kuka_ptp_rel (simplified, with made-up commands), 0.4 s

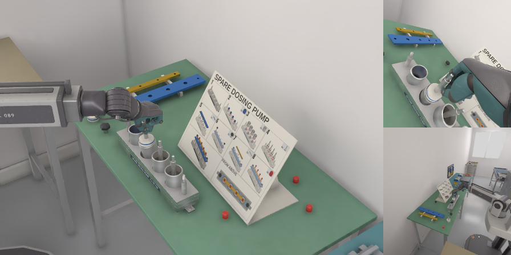R joints 28 90 21 38 -66 -62, 605 -158 156, 10 6 -99, 89 44 11, 3, tips 13 37 123, 22 60 122, 5 49 121, -9 31 78, -18 32 70. Torso joints 694. Base. Camera 88 -1390 1220, 38 68 -63, 87 -49 -1

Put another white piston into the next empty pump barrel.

PTP_REL {A1 -0.44, A2 2.19, A3 2.4, A4 -2.25, A5 -2.02, A6 2.19}
GRIP(14.2)
SET_thumb({thumb_x 0.7, thumb_y -5.9, thumb_z -0.1})
SET_index({index_x 0.1, index_y 8.4, index_z 0.9})
SET_middle({middle_x 0.0, middle_y 7.4, middle_z 0.7})
